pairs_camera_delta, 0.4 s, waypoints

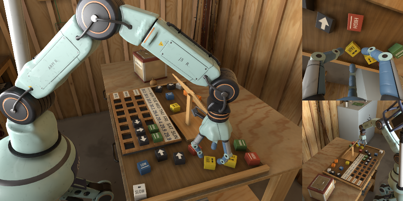R 197 173 674, 4 84 54, 100 -7 3, 51, tips 0 -34 146, 29 17 146, -29 17 147. Base. Camera 586, -4 -85 -53

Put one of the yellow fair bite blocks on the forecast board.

position x=+3 y=+22 z=+10 rotation rx=-0.1 ry=+0.2 rz=-0.2 thumb thumb_x=+0 thumb_y=+0 thumb_z=+0 index index_x=+0 index_y=+0 index_z=+0 middle middle_x=+0 middle_y=+0 middle_z=+0 | base forward=+0 left=+0 turn_left=+0.0
